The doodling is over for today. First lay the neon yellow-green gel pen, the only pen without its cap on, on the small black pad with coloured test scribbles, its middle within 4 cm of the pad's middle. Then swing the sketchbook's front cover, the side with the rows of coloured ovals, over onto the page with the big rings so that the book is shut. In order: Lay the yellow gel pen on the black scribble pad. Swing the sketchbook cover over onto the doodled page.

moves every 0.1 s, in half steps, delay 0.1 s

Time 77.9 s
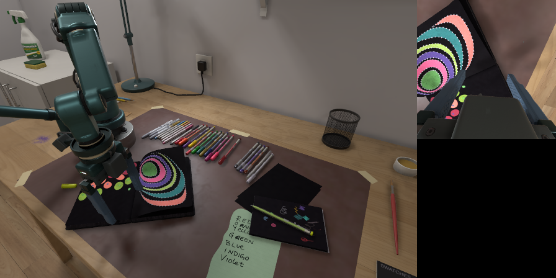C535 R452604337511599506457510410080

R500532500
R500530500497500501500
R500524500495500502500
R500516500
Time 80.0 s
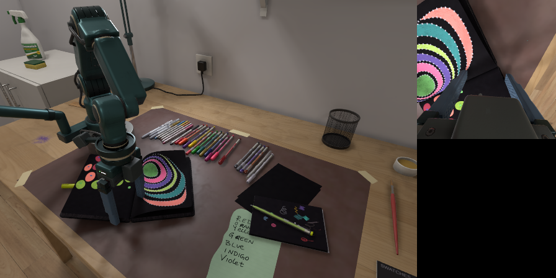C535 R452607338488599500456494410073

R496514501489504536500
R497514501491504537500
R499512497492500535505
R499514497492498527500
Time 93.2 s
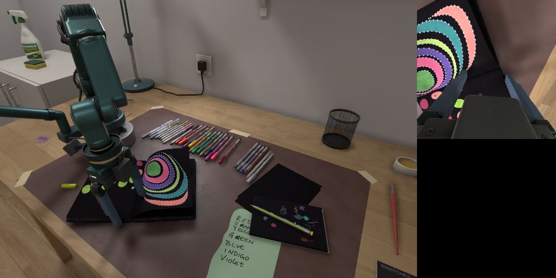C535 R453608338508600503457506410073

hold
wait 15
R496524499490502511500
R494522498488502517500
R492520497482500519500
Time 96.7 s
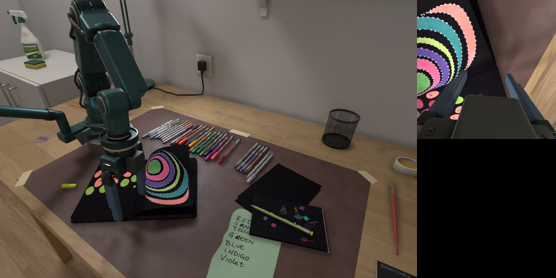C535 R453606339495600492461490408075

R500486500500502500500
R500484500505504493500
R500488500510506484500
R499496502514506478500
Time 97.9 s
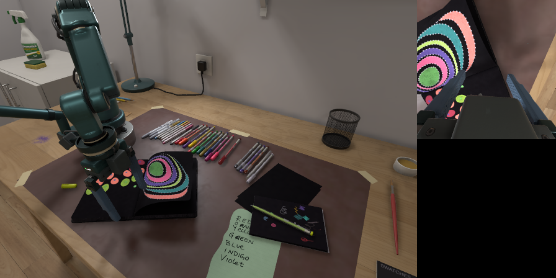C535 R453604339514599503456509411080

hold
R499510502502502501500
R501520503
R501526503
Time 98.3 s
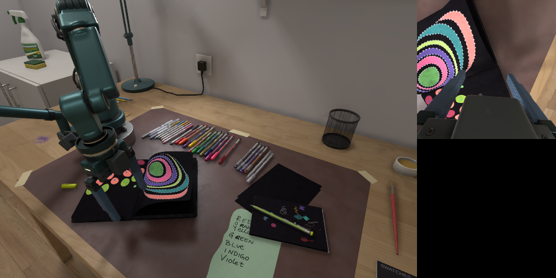C535 R453605339514599503456509411080

R501526503
R499526502497500501500
R499524502496500501500
hold
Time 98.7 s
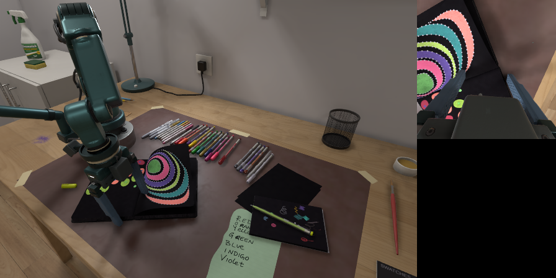C535 R453608340514599503455509411080

hold
R500516500497500503500
hold
hold
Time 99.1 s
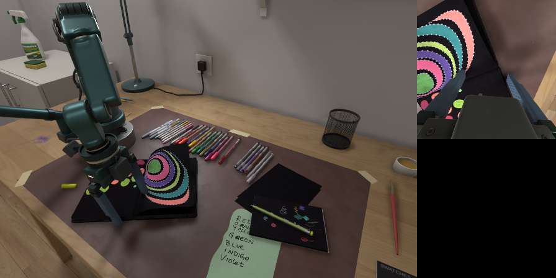C535 R453608340515599503455510411080

hold
R499518502497502503495
R499520504496504505500
R499522504494504504495
R498522499494502504495
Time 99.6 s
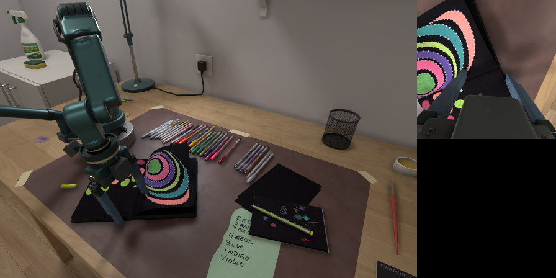C535 R454609340515599504455510411076

R496520499492502510500
R496520499490502516495
R496520499488502521500
R494518498487502525500
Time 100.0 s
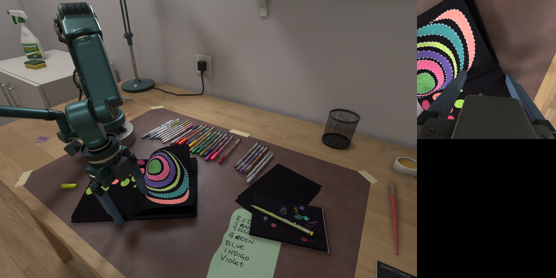C535 R454608340512599503455509411075

R492518497485502524500
R492518497484502522504
R492518497480502520500
R492516497480502520500
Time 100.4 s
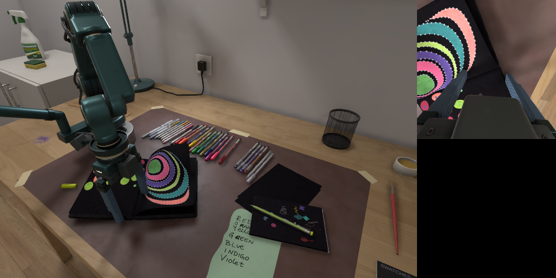C535 R454608340503600500455501411074

R492516497481500519500
R494516498481500519500
R492516497484500522500
R492516499487500525504
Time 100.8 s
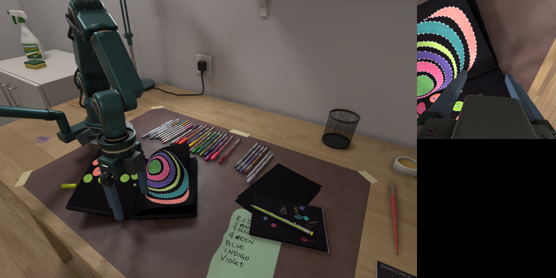C535 R454607340498600494456494410073

R492518499491502526500
R492516499492502527500
R494516500492502529504
R494516498492502529500
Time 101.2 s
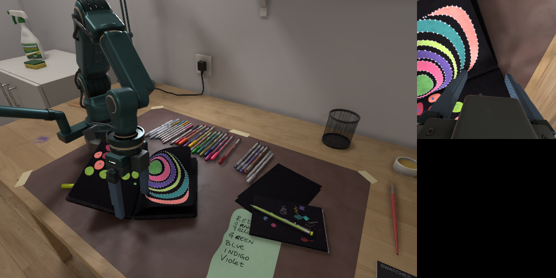C535 R454606340488599492459487410071

R494516498494502523504
hold
R492520499492504510500
hold
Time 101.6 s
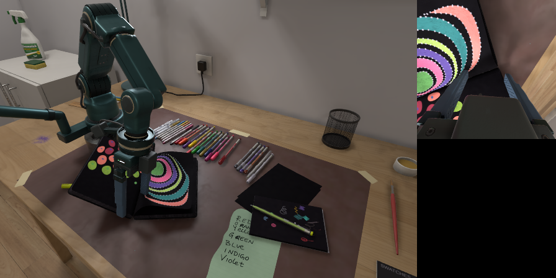C535 R454606340479597492461484409069

hold
hold
R494518498493502514500
R496516499494502521500
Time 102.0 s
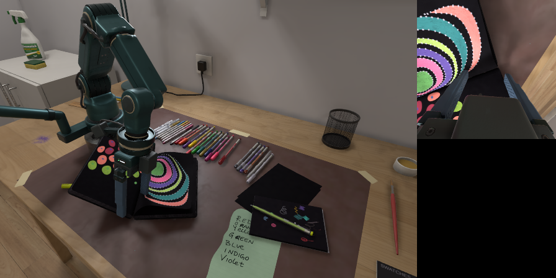C535 R454606340479597492462484409069

R496514499496500528500
R498514499495500530500
R498514499495500532500
R501514498497498533506
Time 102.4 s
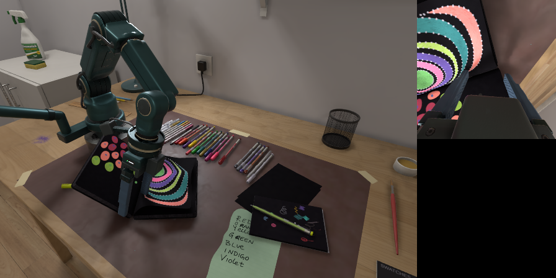C535 R455605340466594493466481408068

R501514498497498533500
R503514499497496533506
R505514498497494533500
R505516498497492531506
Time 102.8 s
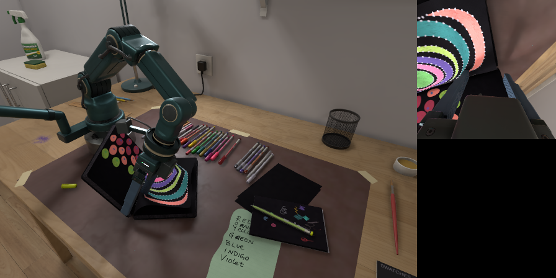C535 R456604340450586494473477407066

R507516498498492529500
R507518498499490525506
R507518498500488523500
R507518498501488522506
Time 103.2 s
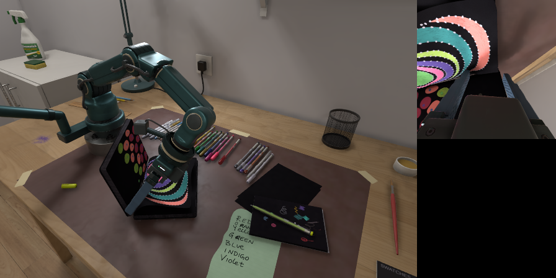C535 R457604340437578492482476404063

R508520496501488522500
R507520498502488518506
R505520498500490513500
R503520497498496506506
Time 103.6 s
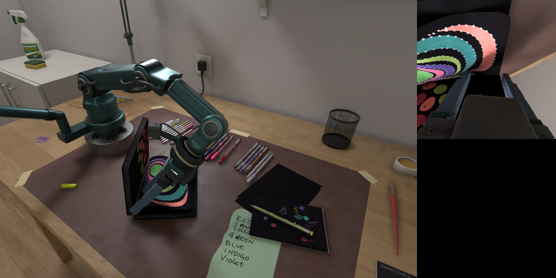C535 R458604340430571490492478403060

hold
R501518498494502498506
hold
hold
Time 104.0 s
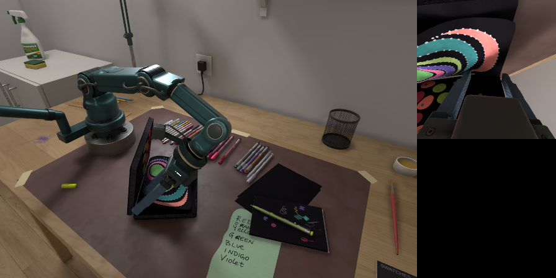C535 R458604340428569490494479402059

hold
hold
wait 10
R501518498495502496506
hold
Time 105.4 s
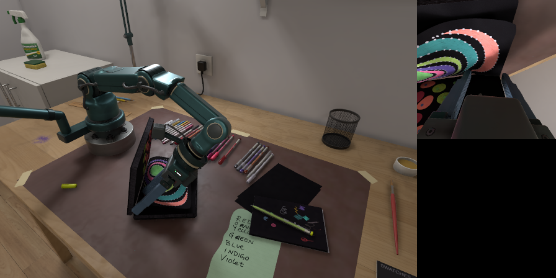C535 R458604340428569490494479402059

hold
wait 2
R499506496498502499512
R500496494501500503500
R505494493506494502500
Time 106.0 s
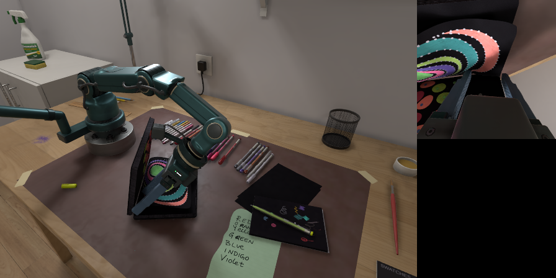C535 R458604340428569490494480402058

R508498495510486502500
R512498496513480500500
R515500495515474499500
R517500495516472497500
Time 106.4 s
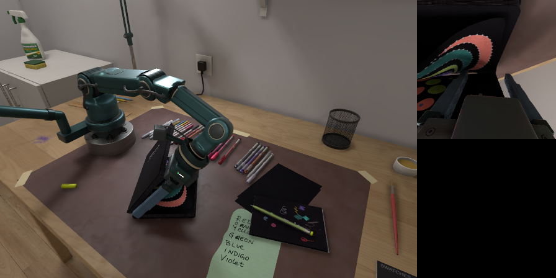C535 R459604339428569489501485401070

R517502495518472498500
R516502497518472498500
R518502502515472499500
R525502520511470500500
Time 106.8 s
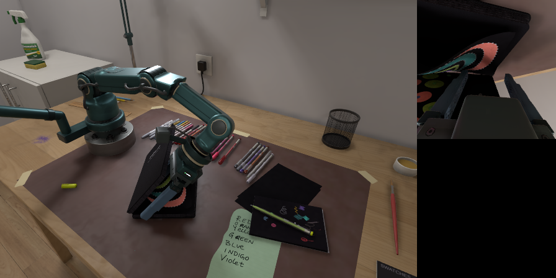C535 R462604338431570485516495401070

R531502537506468500500
R532502548502466501500
R529500549502466501500
R528500546500468500500
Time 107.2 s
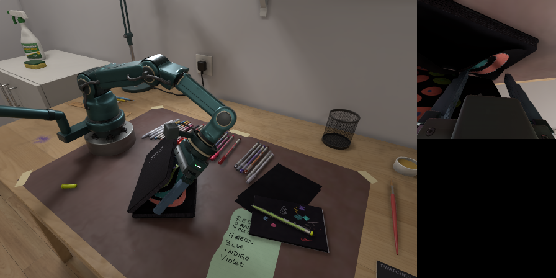C535 R467604344434571474536499407070

R527500542500468500500
R526500539500468500500
R524500539502468501500
R524500539502470501500
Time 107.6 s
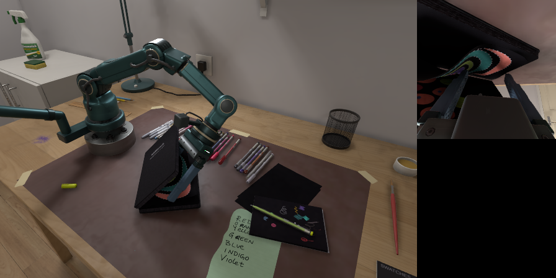C535 R471604351440570462553499415070

R524502539502470501500
R525502537500468500500
R527500537500468500500
R529500538500468500500
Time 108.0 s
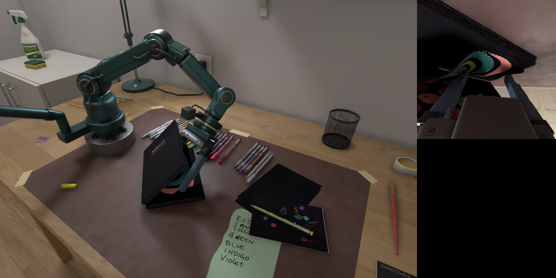C535 R475604356446570454565500424070

R534500536502470501500
R542502530502470501500
R549500524502470501500
R560502515500476500500
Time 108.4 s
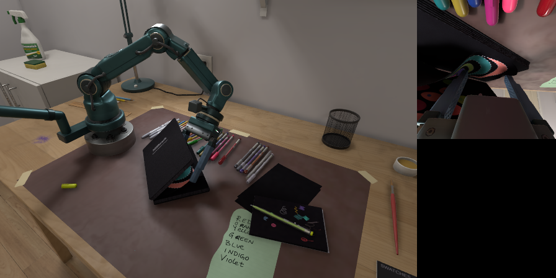C535 R481605362456570444579500438070

R569502508500482500500
R575504504
R570506500
R557512501
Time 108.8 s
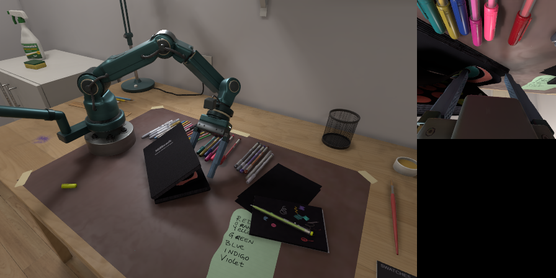C535 R492605364461570439584500446070

R542518500
R536518500501498498500
R532518501
R523518500
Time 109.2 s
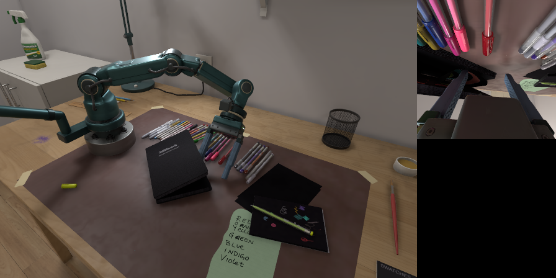C535 R499606364460569439584501447071

hold
hold
hold
R511516500
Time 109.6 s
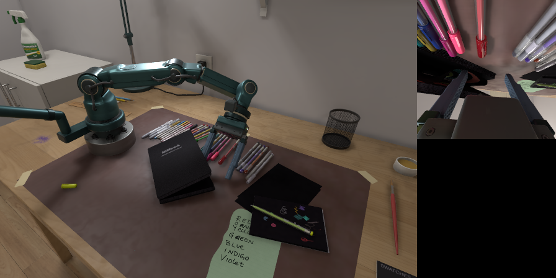C535 R500606364460568439585503447071

hold
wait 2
R503514492499500496500
R493512485499500497500
R486510474
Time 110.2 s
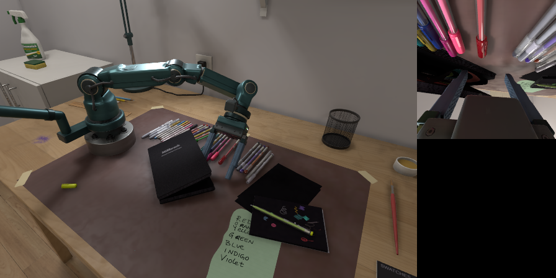C535 R500606364459568439585504447070

R483510464
R483510460
R483510458
R483510460
